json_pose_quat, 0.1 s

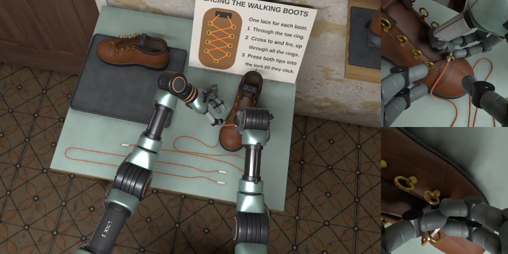R 728 -35 833, 24 11 -96, -72 -64 -25, 0, tips 0 -7 129, 12 3 129, -12 5 130. L 721 49 898, 9 -70 -71, -89 -37 25, 36, tips 0 27 146, 12 -26 147, -12 -26 146. Base. Camera 183 -17 2144, 35 11 -93, 33 -94 1
{"right": {"position": [0.728, -0.035, 0.833], "rotation": [0.100, -0.903, 0.410, -0.087], "gripper": 0.000, "thumb": [0.000, -0.007, 0.129], "index": [0.012, 0.003, 0.129], "middle": [-0.012, 0.005, 0.130]}, "left": {"position": [0.721, 0.049, 0.898], "rotation": [0.297, 0.794, -0.475, 0.235], "gripper": 0.036, "thumb": [0.000, 0.027, 0.146], "index": [0.012, -0.026, 0.147], "middle": [-0.012, -0.026, 0.146]}, "base": [0.000, 0.000, 0.000]}

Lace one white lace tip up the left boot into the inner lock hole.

{"right": {"position": [0.725, -0.038, 0.834], "rotation": [0.079, -0.892, 0.435, -0.097], "thumb": [0.000, -0.005, 0.127], "middle": [-0.012, 0.002, 0.128]}, "base": [0.000, 0.000, -0.001]}
